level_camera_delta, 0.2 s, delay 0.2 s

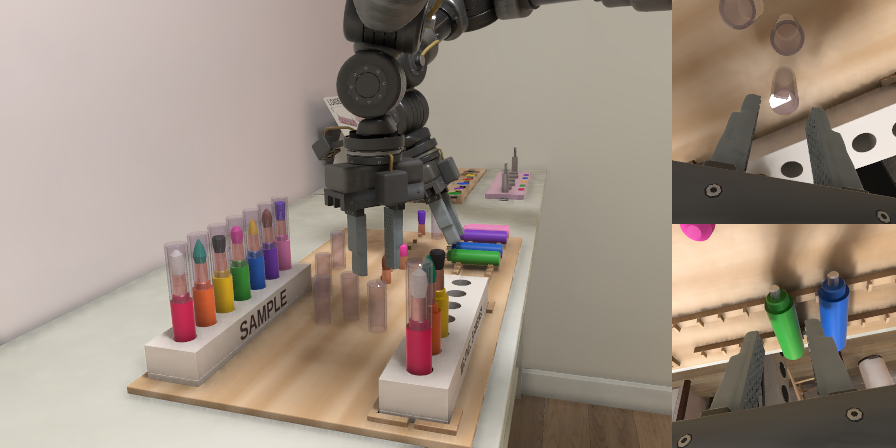R 180 247 927, 39 91 -15, 34 0 94, 33. L 41 217 690, 0 100 0, 87 0 50, 36. Base. Camera 315, -1 24 97, 100 4 0

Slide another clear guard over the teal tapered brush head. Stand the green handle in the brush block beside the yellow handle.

R501512500 L500513500 B500500500
